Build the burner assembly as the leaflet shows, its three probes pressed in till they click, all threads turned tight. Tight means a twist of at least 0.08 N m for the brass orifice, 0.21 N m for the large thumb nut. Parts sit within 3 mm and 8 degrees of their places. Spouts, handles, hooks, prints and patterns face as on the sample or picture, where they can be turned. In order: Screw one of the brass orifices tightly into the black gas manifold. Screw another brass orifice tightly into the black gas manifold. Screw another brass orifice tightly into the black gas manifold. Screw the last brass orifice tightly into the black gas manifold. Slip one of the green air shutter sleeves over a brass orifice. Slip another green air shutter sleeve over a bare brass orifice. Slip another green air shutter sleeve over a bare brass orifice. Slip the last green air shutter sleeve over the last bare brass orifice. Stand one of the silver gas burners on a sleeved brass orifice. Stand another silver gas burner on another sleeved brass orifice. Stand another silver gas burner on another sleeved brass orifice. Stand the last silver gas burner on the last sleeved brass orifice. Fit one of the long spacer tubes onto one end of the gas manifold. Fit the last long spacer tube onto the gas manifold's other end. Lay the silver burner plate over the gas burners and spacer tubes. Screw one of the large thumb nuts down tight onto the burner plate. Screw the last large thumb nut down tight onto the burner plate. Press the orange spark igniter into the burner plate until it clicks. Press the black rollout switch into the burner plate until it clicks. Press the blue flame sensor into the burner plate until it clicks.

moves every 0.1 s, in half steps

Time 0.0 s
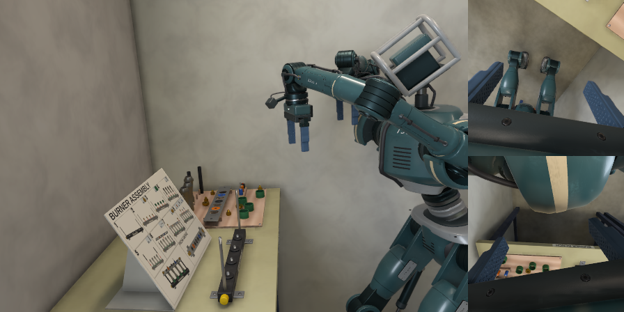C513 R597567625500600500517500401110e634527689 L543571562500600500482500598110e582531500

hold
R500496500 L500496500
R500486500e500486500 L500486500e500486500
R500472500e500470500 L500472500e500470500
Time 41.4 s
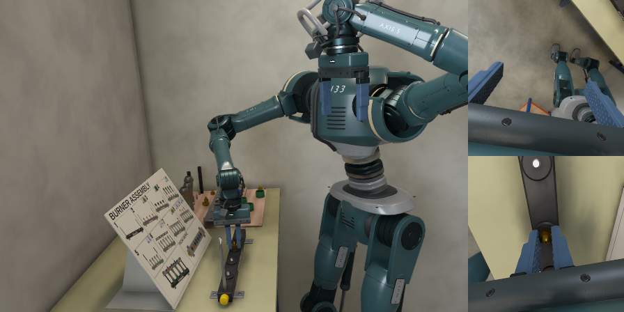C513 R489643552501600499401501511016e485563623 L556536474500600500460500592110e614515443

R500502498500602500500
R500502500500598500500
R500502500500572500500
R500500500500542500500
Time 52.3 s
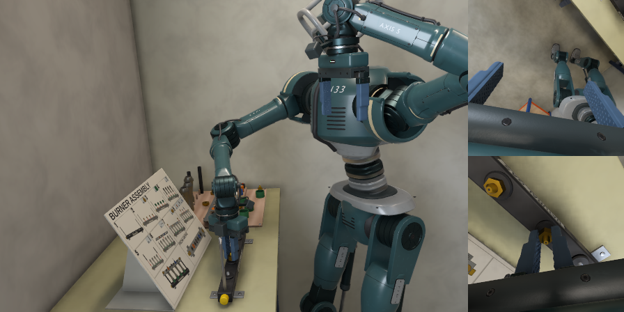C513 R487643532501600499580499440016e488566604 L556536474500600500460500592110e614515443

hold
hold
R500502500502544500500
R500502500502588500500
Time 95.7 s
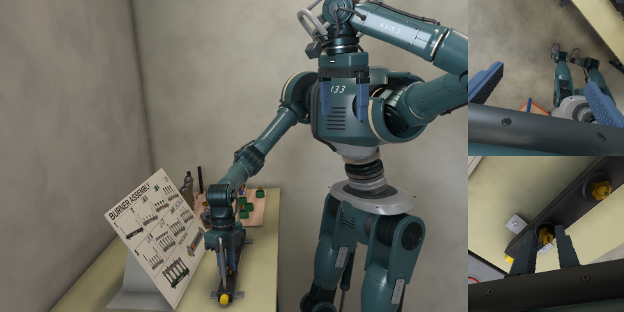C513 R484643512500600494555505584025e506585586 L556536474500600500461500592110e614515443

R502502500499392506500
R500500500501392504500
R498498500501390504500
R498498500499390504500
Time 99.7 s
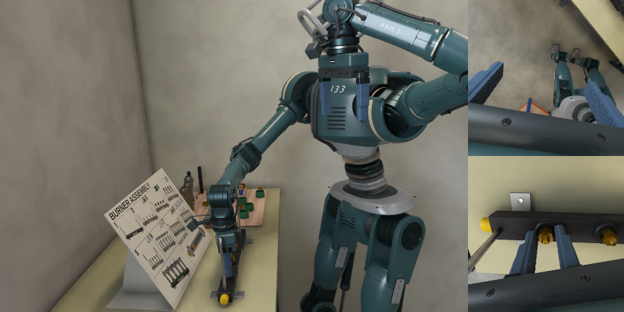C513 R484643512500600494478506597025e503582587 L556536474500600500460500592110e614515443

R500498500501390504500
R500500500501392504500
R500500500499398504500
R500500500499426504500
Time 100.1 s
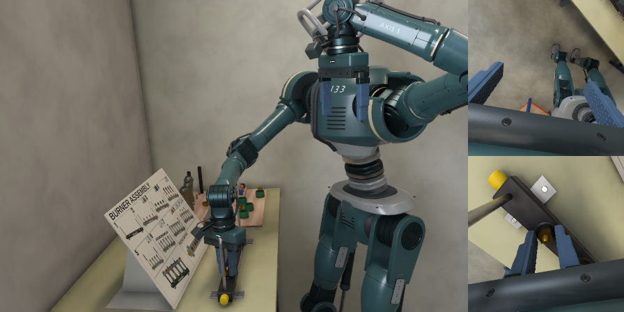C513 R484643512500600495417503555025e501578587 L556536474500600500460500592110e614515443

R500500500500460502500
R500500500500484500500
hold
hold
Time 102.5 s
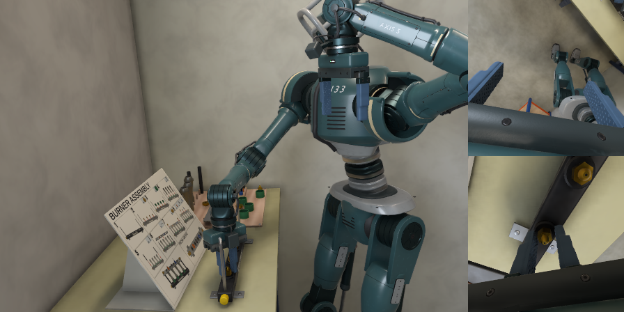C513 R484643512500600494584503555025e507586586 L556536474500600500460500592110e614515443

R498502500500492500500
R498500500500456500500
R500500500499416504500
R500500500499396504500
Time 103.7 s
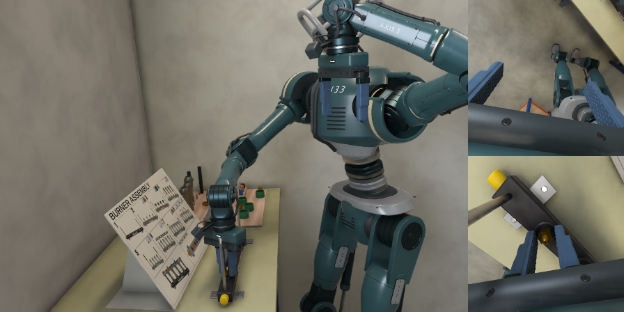C513 R484643512500600495417503555025e500578587 L556536474500600500460500592110e614515443

R500500500500460502500
R500500500
R500498500500496500500
hold
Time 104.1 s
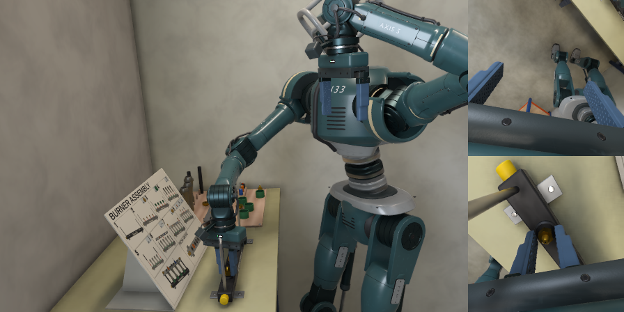C513 R484643512500600495411502545025e500577587 L556536474500600500460500592110e614515443

R500500500500500500475
hold
hold
hold
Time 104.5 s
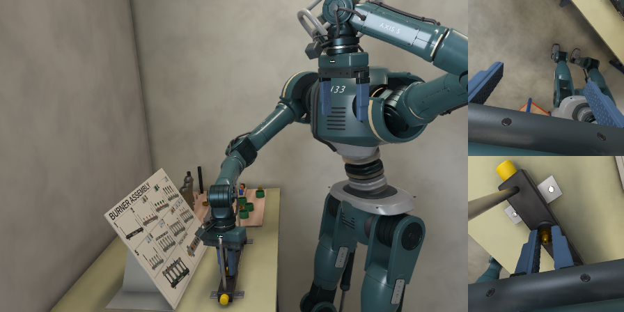C513 R484643512500600495411502545016e500577587 L556536474500600500460500592110e614515443

hold
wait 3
R500500500500544498500
R500500500499588496500e510516500
R500500500499608494500
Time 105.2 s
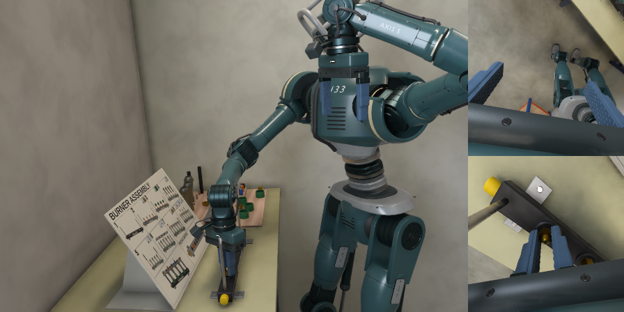C513 R484643512499600495436503577016e501579587 L556536474500600500460500592110e614515443

R500500500499610494500
R500500500499610494500
R500500500497608493500
R500500500497608493500
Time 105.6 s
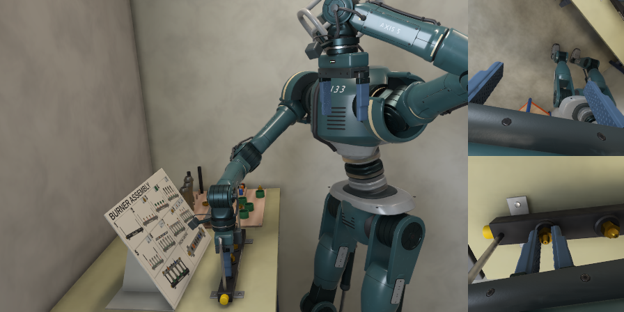C513 R484643512500600495511505599016e503581587 L556536474500600500460500592110e614515443

R500500500497610493500
R500502500499608494500e519520498
R500502500499602496500
R500502500498574498500
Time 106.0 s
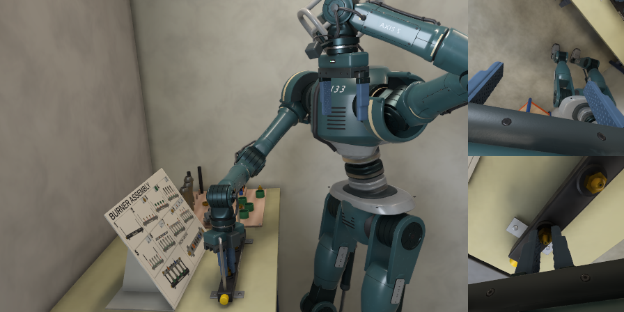C513 R484643512500600494577504564016e507585586 L556536474500600500460500592110e614515443

R502502500500540498510
R502502500500516498509
R500500500
hold
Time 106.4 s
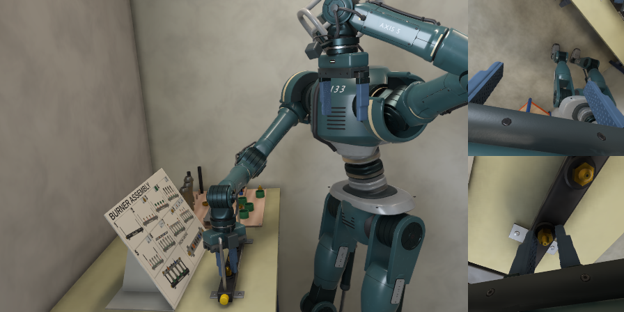C513 R484643512500600495584503555026e507586586 L556536474500600500460500592110e614515443

R500498500498492500500
R500500498500456502500
R500500500499416504500
R498500500499396506500
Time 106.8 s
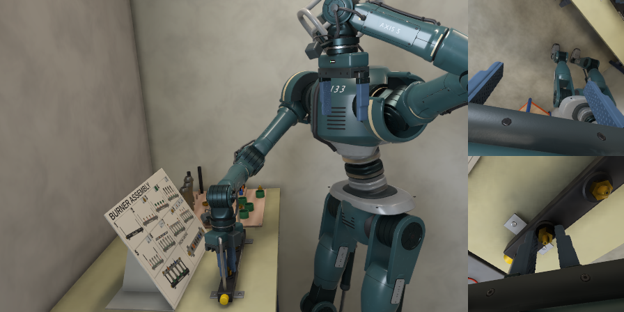C513 R484643512500600494555505584025e506585587 L556536474500600500460500592110e614515443

R500500500501392506500
R500498500501390506500
R500500502501390504500
R498500500499392504500
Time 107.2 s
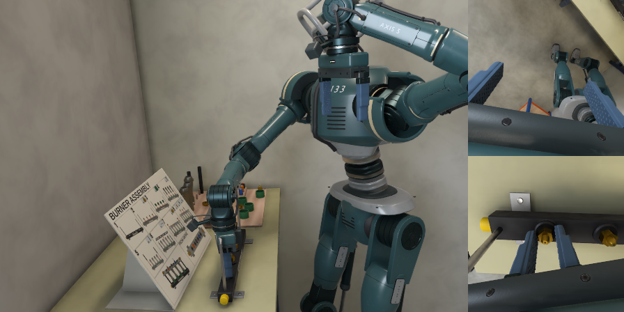C513 R484643512500600495477505597025e503581587 L556536474500600500460500592110e614515443

R500500500499392504500
R500498500499392504500e494490501
R500500500501396504500
R500500500501426504500
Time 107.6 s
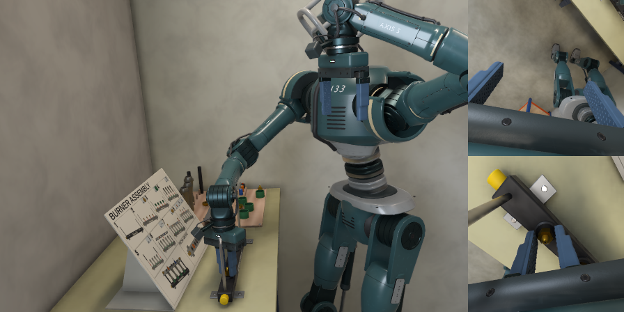C513 R484643512500600495417503555025e501578587 L556536474500600500460500592110e614515443

R500500500500460502500
R500500500498484500500
hold
hold
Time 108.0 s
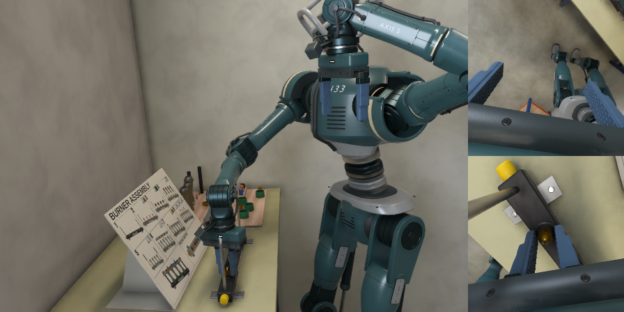C513 R484643512500600494411503545025e500578587 L556536474500600500460500592110e614515443

R500500500500500500475
hold
hold
hold
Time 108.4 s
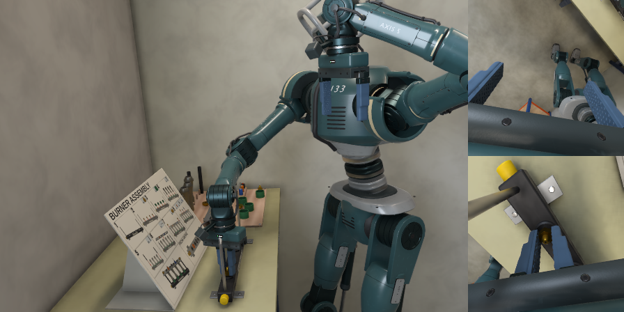C513 R484643512500600494411503545017e500578587 L556536474500600500460500592110e614515443

R500500500500508500500
R500500500500546498500
R500500500501584496500
R500500500501604494500
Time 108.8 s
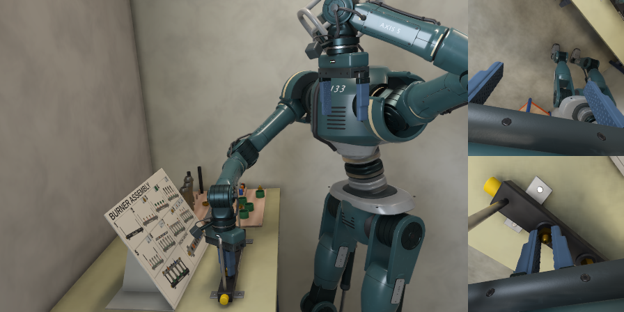C513 R484643512500600495436504577016e501579587 L556536474500600500460500592110e614515443

R500500500499608494500
R500502500499610494500
R500502500497610493500e514522501
R500502500497610493500
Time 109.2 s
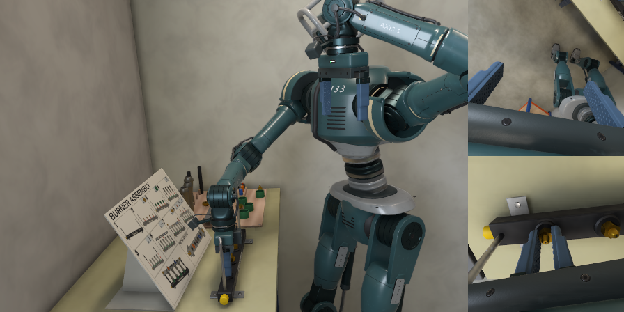C513 R484643512500600495512505599016e503582587 L556536474500600500460500592110e614515443

R500502500499608494500
R500502500499608494500
R500502500499602496500
R502502500498574498500
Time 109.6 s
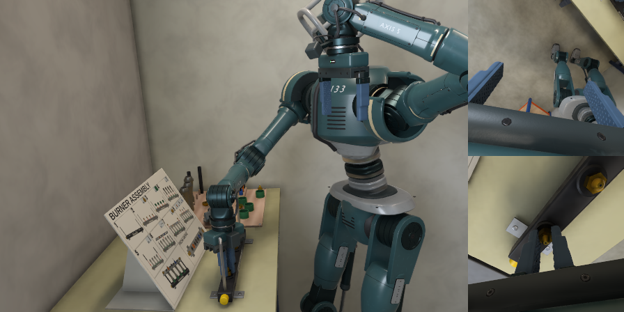C513 R484643512500600495572504569016e506585586 L556536474500600500460500592110e614515443

R502502500498542498510
R502502500498518498509
hold
hold
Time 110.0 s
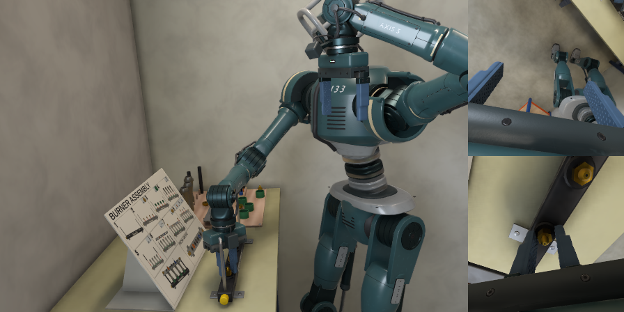C513 R484643512500600494584503554025e507586586 L556536474500600500460500592110e614515443

R498500500500492500500
R498500500502454502500
R500498500501414504500
R500498500499394506500
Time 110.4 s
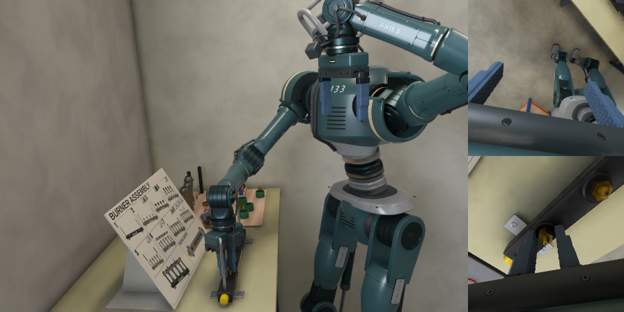C513 R484643512500600495555504584025e506584586 L556536474500600500460500592110e614515443

R500500500499392506500
R500500500499392504500
R500500500501392504500e492490500
R498500500499392504500
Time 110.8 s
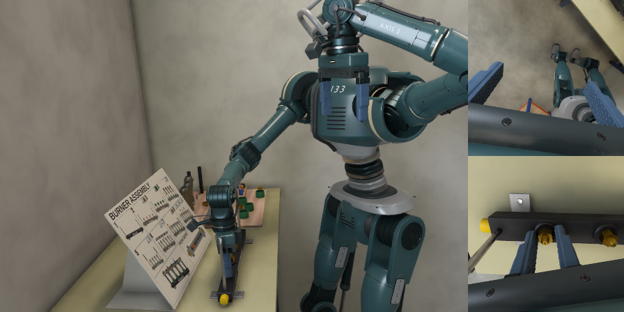C513 R484643512500600495478505597025e503581587 L556536474500600500460500592110e614515443

R500500500499390504500
R498498500501390506500
R500498498501396506500
R500500498500426502500
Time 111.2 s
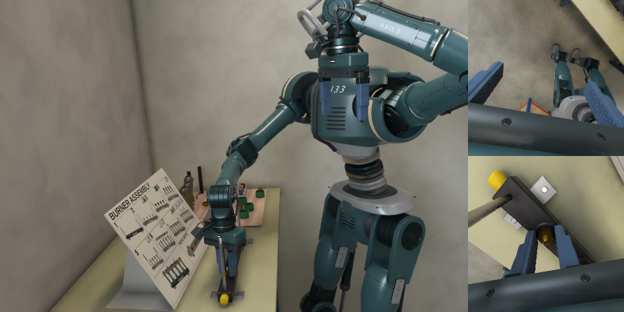C513 R484643512500600495421503561025e501578587 L556536474500600500460500592110e614515443

R500500500500460500500
R500500502500484500500
hold
hold
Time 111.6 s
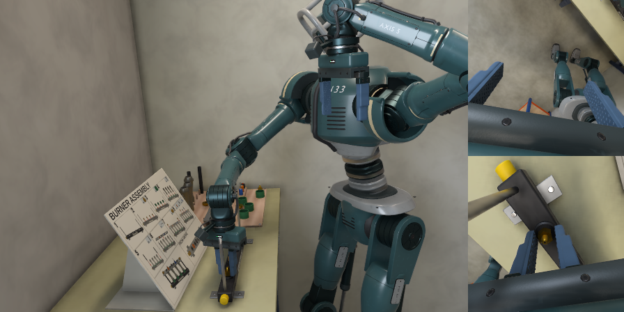C513 R484643512500600495411503545025e500577587 L556536474500600500460500592110e614515443

R500500498500500500475
hold
hold
hold
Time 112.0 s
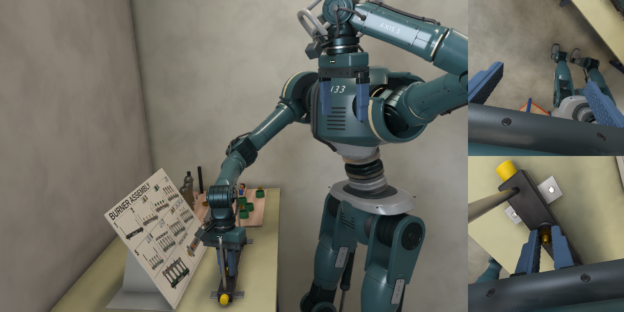C513 R484643512500600495411503545017e500577587 L556536474500600500460500592110e614515443

R500500500500508500500
R500500500498546498500
R500500500499584496500
R500500500499604496500
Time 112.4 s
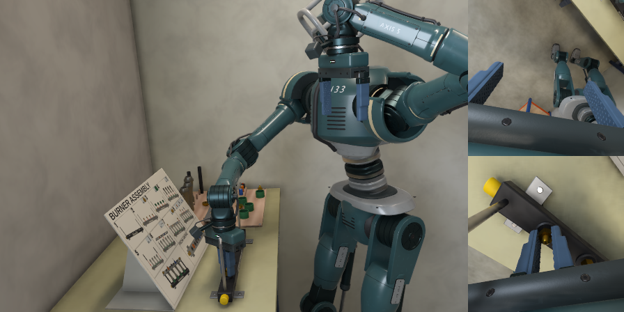C513 R484643512500600495437504577016e501578587 L556536474500600500460500592110e614515443

R500500500499608494500e514520501
R502500500499608494500
R502500500497610493500
R502500500497610493500
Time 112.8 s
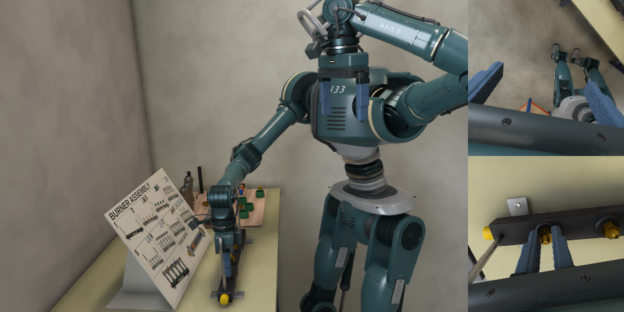C513 R484643512499600495512505599016e503582587 L555536474500600500460500592110e614515443

R502500500497608493500
R502500500497608493500
R502500500499604494500
R502500500499574496500
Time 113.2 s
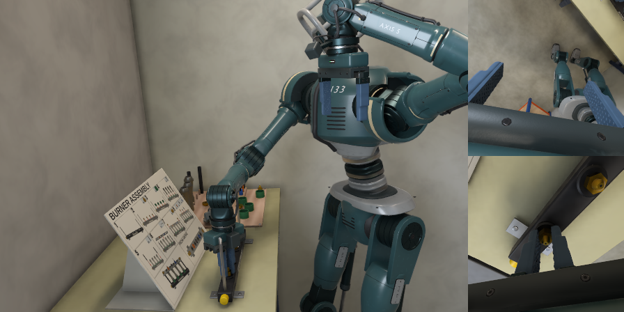C513 R483643512500600494577504564016e506585586 L555536474500600500460500592110e614515443

R502500500498540498510
R502500500500516498509
hold
hold
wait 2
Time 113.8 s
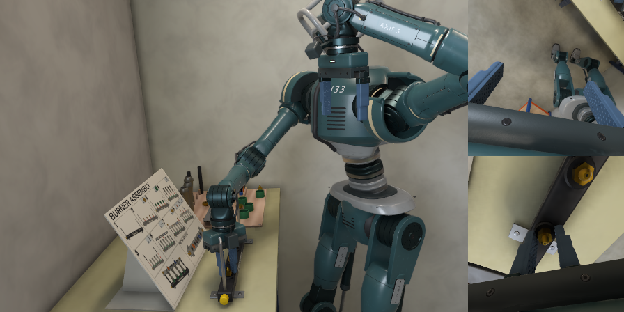C513 R484643512500600494584503555025e507585586 L556536474500600500460500592110e614515443

R500500500500456502500
R498500500499412504500
R498500500499392506500
R500500500499390506500
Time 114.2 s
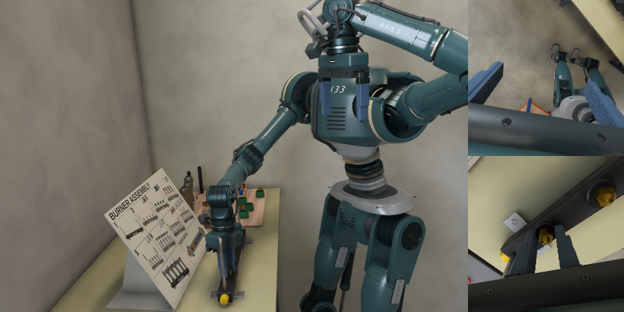C513 R484643512500600494546505589025e504583587 L556536474500600500460500592110e614515443

R500500500501392504500e494488501
R498500500501392504500
R500500498499392504500
R500500502499392506500
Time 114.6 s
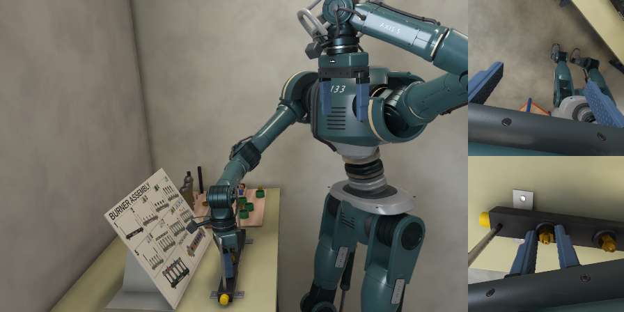C513 R484643512501600495468505595025e502580587 L556536474500600500460500592110e614515443

R500500502499392506500
R500500500501396504500
R500500498502426502500
R500498498500460502500
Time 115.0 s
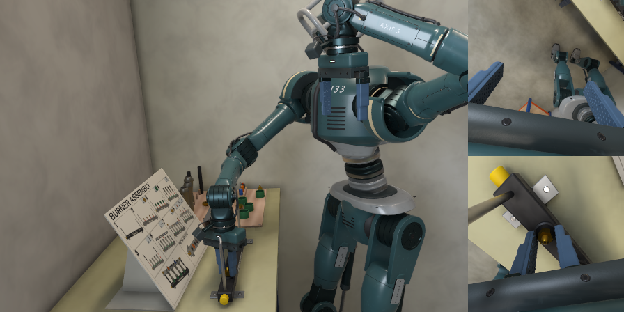C513 R484643512500600495415503552025e500577587 L556536474500600500460500592110e614515443

R500500500500484502500
R500500500500494500500
R500500500
R500500500500500500475
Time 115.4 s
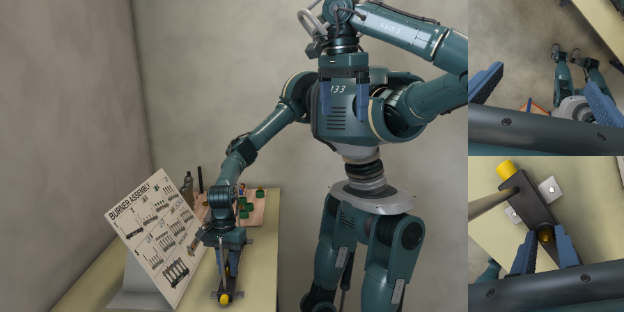C513 R484643512500600495411502545025e500577587 L556536474500600500460500592110e614515443

hold
R500500500
hold
R500500500498508500500
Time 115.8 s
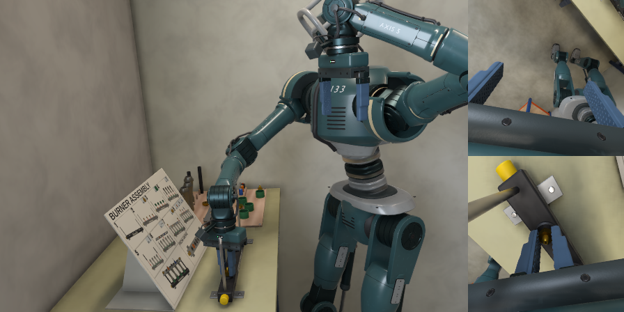C513 R484643512500600495411502545016e500577587 L556536474500600500460500592110e614515443

R500500500498546498500
R500500500499586496500
R500500500499604494500
R500500500500608492500e515520499
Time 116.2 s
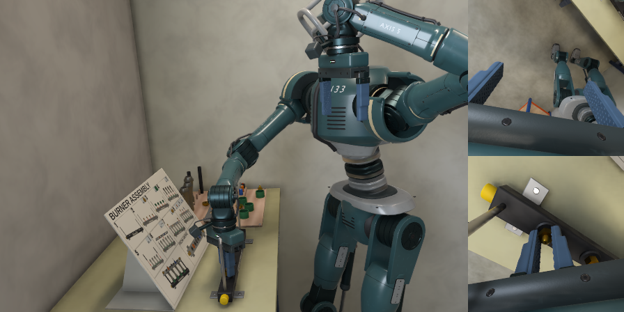C513 R484643512499600495437503577016e501579587 L556536474500600500460500592110e614515443

R500500500498610491500
R500500500497610493500
R500500500499608494500
R502500500499608494500
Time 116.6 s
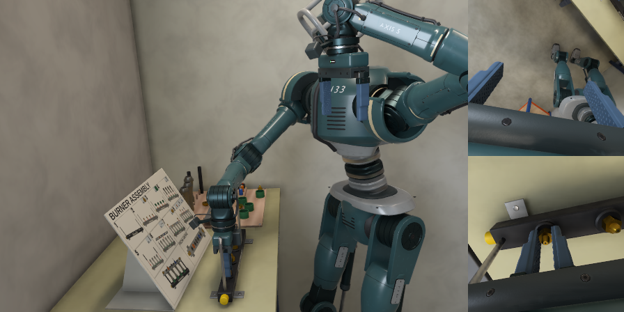C513 R484643512500600495522505598016e504582586 L556536474500600500460500592110e614515443

R502500500499608496500
R502500500499602496500
R502500500499574496500
R502500500498542498510
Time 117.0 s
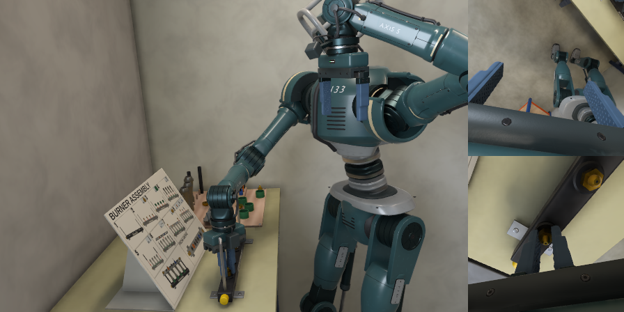C513 R484643512500600495579503561016e506585586 L555536474500600500460500592110e614515443

R502500500498518498509
hold
R500500500500500500500
R500500500500494500500
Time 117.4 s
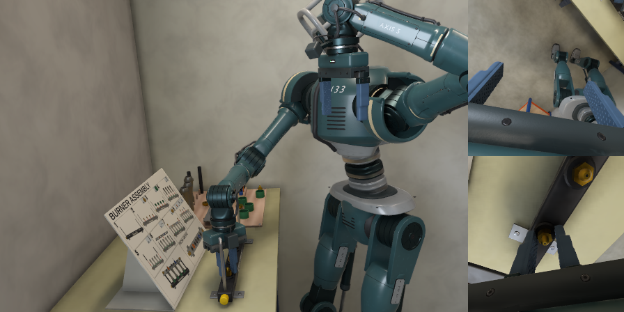C513 R484644512500600494584503554025e507586586 L556536474500600500460500592110e614515443

R500500500500464502500
R498500500499432504500
R498500500499416504500
R500500500499414504500
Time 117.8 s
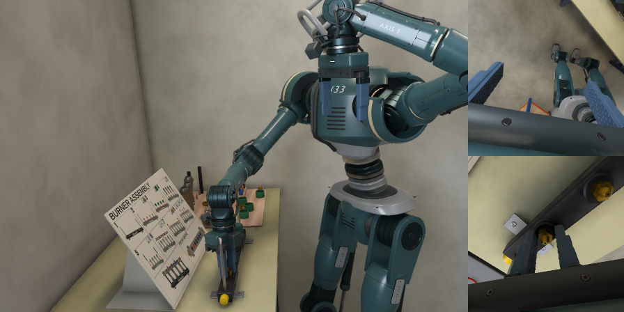C513 R484644512500600494562505579025e505584587 L556536474500600500460500592110e614515443

R500500500501414504500e496492501
R500500500501418504500
R500500500500438502500
R498500500500464502500
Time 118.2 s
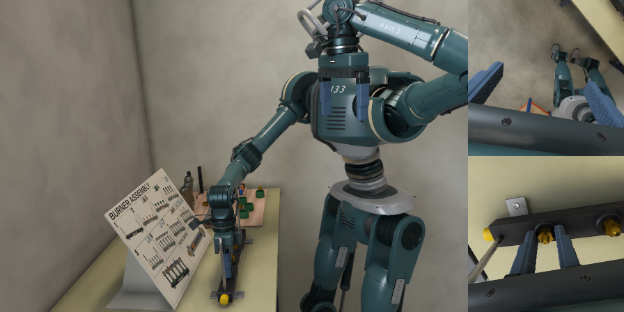C513 R484644512500600495502505600025e503582587 L556536474500600500460500592110e614515443

R500500500500484502500
hold
R500500500
R500500500500500498475
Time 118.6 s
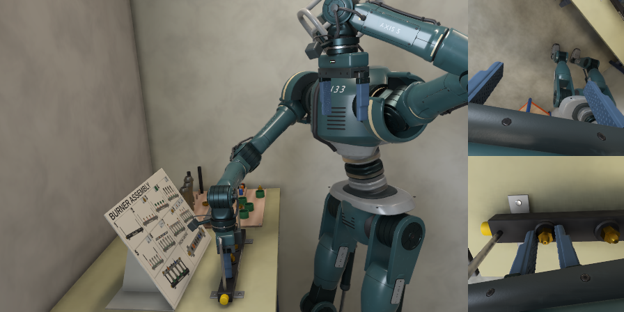C513 R484644512500600494494506600025e503582587 L556536474500600500460500592110e614515443

hold
hold
hold
R500500500500506500500
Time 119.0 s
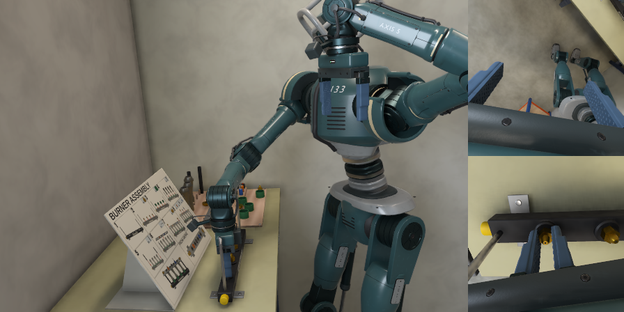C513 R484644512501600495494505600017e503581587 L556536474500600500460500592110e614515443

R500500500500534500500
R500500500498560498500
R500500500498556498500
R500500500498536498500
